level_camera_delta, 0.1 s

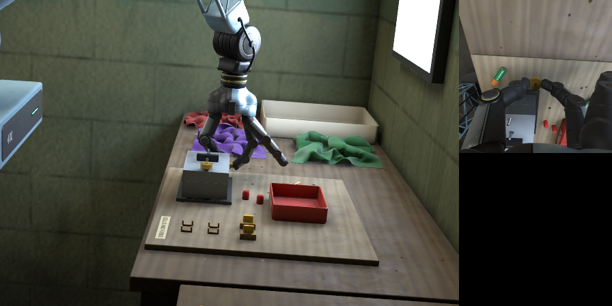R 31 473 1725, 0 100 1, 100 0 -1, 18, tips 0 -22 175, 30 122 159, 0 20 178, -30 126 155. Camera 1326, 2 26 97, 100 -7 0

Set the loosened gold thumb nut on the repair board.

R500512500500500499485t500512495i500504496m500480492r500500500
